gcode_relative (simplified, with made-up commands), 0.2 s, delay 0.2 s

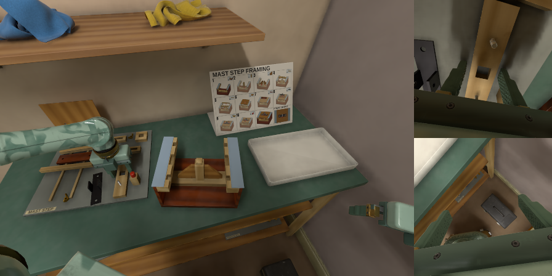R 441 -310 143, 42 1 -91, 0 -100 -1, 110. L 388 442 26, 0 0 -100, 52 -85 0, 52. Base. Head 20 46. Camera 150 28 587, 65 24 -72, 34 -94 0

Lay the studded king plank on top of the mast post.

T2 G91 G1 X0.2 Y0.3 Z-0.8 A0.0 B0.0 C0.0 S12.2
